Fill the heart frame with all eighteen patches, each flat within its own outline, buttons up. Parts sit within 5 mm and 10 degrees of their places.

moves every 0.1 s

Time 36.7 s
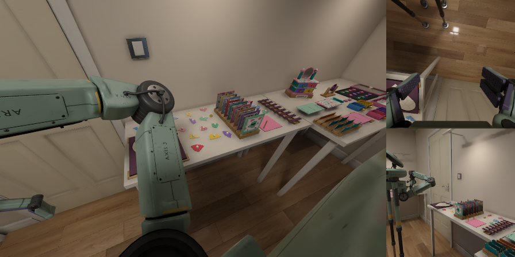C541 R415576263500600500413500450120e473545326 E470541

hold
R500497500
R500490500e500491500
R500482500e500482500
R500478500e500477500
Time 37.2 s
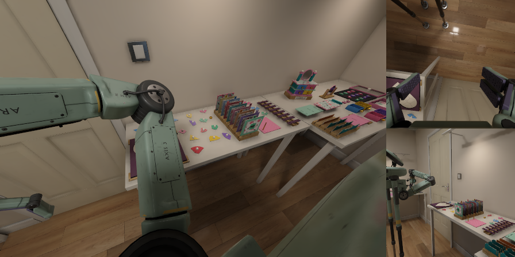C541 R415575264500600500413500450120e473544326 E470541

R500480500e500479500
R500485500e500483501
hold
hold
hold
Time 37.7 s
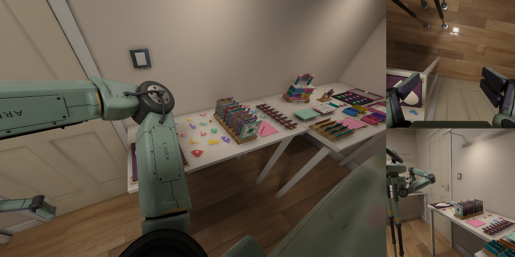C541 R415576264500600500413500450120e473545326 E470541

hold
hold
hold
B503495497
B507488491
B511479484
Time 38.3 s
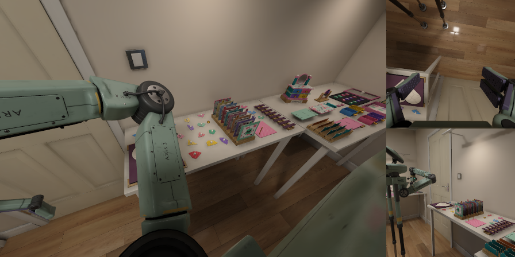C541 R415576264500600500413500450120e473545326 E470541

B515471478
B518466474
B519462472
B519462472
B518465474
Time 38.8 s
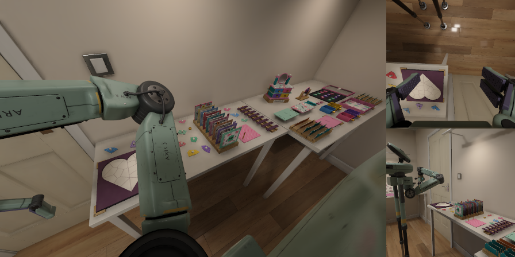C541 R415576264500600500413500450120e470545323 E470541

B517469476
B513476481
B509483487
hold
hold
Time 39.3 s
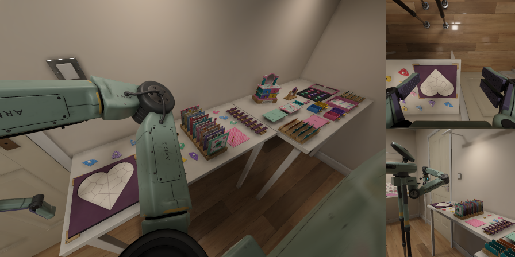C541 R415576263500600500413500450120e473545326 E470541

hold
hold
hold
hold
hold
E505501
